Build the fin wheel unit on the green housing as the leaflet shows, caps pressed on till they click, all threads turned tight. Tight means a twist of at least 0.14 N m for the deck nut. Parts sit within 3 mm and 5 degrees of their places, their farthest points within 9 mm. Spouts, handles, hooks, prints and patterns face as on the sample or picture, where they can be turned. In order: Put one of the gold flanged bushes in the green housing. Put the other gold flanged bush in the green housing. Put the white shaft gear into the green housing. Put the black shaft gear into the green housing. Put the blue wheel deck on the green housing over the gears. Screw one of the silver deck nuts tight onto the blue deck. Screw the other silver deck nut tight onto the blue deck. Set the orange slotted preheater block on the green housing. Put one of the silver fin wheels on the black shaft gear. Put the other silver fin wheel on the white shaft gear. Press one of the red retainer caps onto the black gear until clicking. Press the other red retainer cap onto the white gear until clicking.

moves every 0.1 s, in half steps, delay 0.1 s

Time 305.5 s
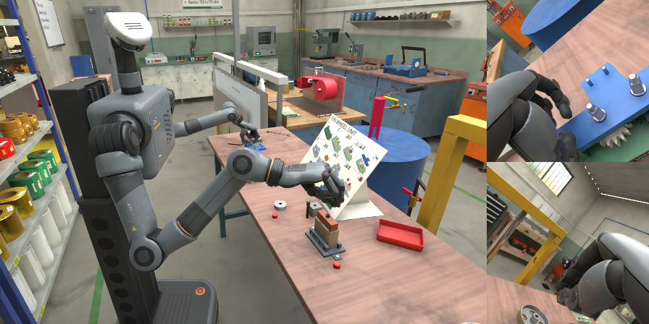C527 R548595380563577485575436483000t517541623i524552625m506550624r487541561e435635386 L503653611501600501406501467008t517471608i525437609m506456575r487460567e397622571

L463502548
R499496508 L448504529t495497499
R501498512 L464504498t491497499
R501498510 L501504458t496498499
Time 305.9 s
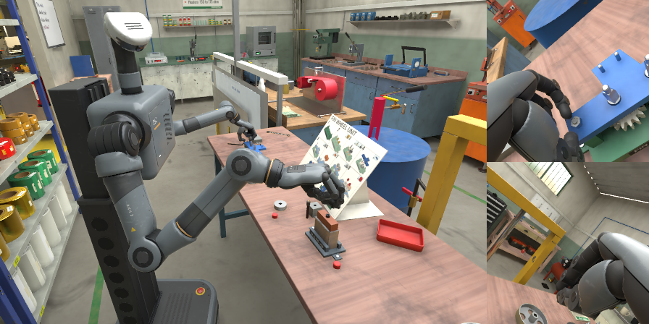C527 R548594380563576485575436483000t517541623i524552625m506550624r487541561e434635386 L496653616501600501406501467008t519471608i525436609m506456575r487460567e395621571

R500502498 L533500458t498500500
R499504490 L546498479
R498500494 L527498522
R498498502 L492502552
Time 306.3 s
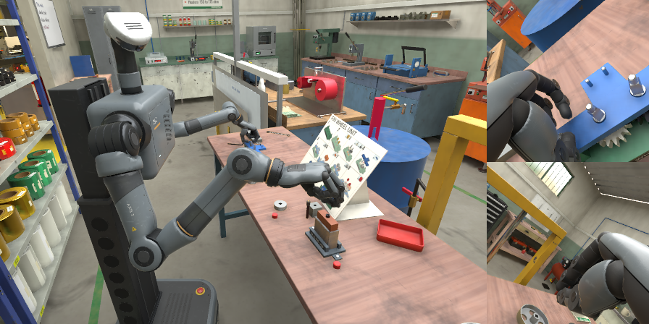C527 R548595380563577485575436483000t517541623i524552625m506550624r487541561e435635386 L503653610501600501406501467007t517470608i525437609m506456575r487460567e397622571

R498496504 L463500548
R500496506 L448502529t494497499
R501496510 L464502500t490499499
R499496514 L499504462t494499499
